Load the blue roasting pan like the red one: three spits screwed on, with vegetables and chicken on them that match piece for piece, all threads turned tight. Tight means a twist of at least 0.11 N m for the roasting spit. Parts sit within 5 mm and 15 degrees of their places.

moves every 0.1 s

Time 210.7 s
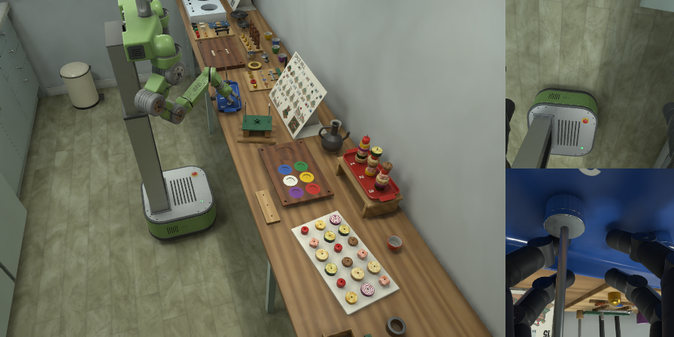C545 R470813699541583538432500573029t519477647i518522646m482521646r482478646e401773613 L341800847500600500593500537126t518574647i518426647m482426647r482574647e361748773

R500500499502446501500
R500500499502445502500t500499500
R500500499501444502500i500502500
R501500500501442502500
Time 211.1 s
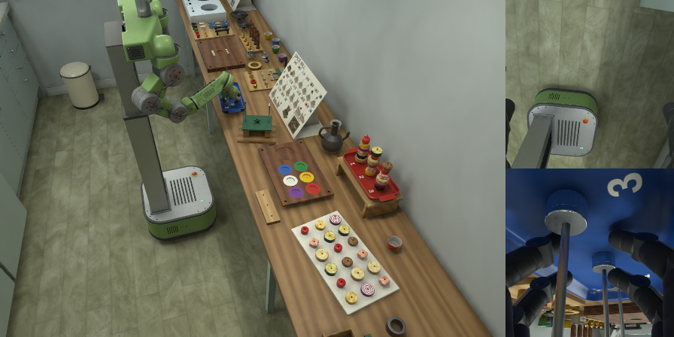C545 R468813699502583556400501502031t519476647i518523646m482523646r482477646e404774618 L341800847500600500593500537126t518574647i518426647m482426647r482574647e361748773

R502500500500442503500
R502500499499442503500
R501500499499442503500
R500500499498443502500
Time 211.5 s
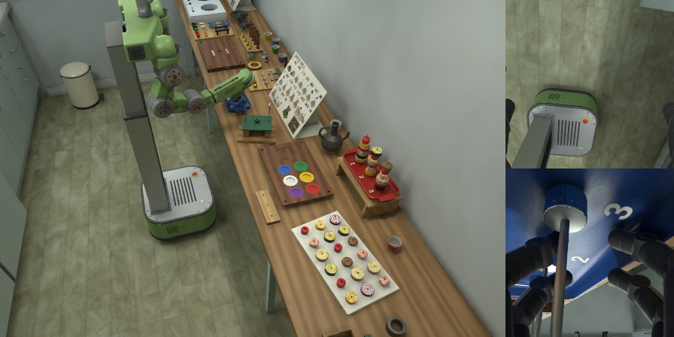C545 R467813698459582540431501427030t519476647i518522646m482523646r482476646e425769630 L342800846500600500593500537126t518574647i518426647m482426647r482574647e361748773

R499500500497448502500i500502501
R499500502497458502500
R499499501496471501500t500505500i500497501m500495500r500505500
R498499500496485500500t500511500i500491500m500490500r500510500
